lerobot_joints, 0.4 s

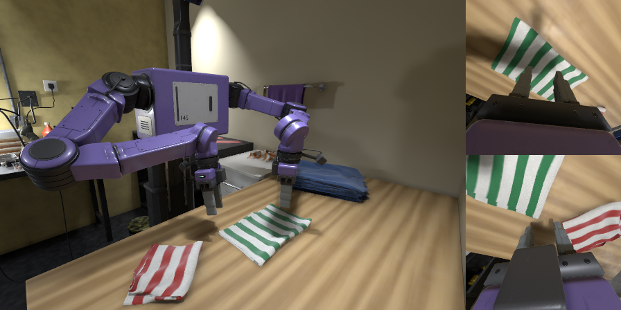R joints 46 47 106 135 -97 -115 89, 361 -112 916, 21 1 -98, 48 -87 10, 44. L joints 74 25 94 92 -71 -106 -54, 501 51 935, -1 1 -100, 43 -90 -1, 44. Torso joints 829. Base. Camera 795 -481 1230, -68 69 -26, 71 70 1
{"right_j1.pos": 45.7, "right_j2.pos": 47.4, "right_j3.pos": 105.6, "right_j4.pos": 134.5, "right_j5.pos": -97.4, "right_j6.pos": -115.4, "right_j7.pos": 88.6, "right_grip.pos": 46, "left_j1.pos": 74.0, "left_j2.pos": 25.3, "left_j3.pos": 93.5, "left_j4.pos": 91.9, "left_j5.pos": -71.1, "left_j6.pos": -106.3, "left_j7.pos": -54.4, "left_grip.pos": 47, "t1.pos": 828.8, "forward.pos": 0.0, "left.pos": 0.0, "turn_left.pos": 0.0}

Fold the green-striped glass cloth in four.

{"right_j1.pos": 42.9, "right_j2.pos": 45.3, "right_j3.pos": 107.5, "right_j4.pos": 130.9, "right_j5.pos": -100.4, "right_j6.pos": -112.7, "right_j7.pos": 103.0, "right_grip.pos": 46, "left_j1.pos": 72.1, "left_j2.pos": 8.1, "left_j3.pos": 93.5, "left_j4.pos": 74.4, "left_j5.pos": -74.4, "left_j6.pos": -107.4, "left_j7.pos": -69.9, "left_grip.pos": 47, "t1.pos": 829.3, "forward.pos": 0.0, "left.pos": 0.0, "turn_left.pos": 0.0}
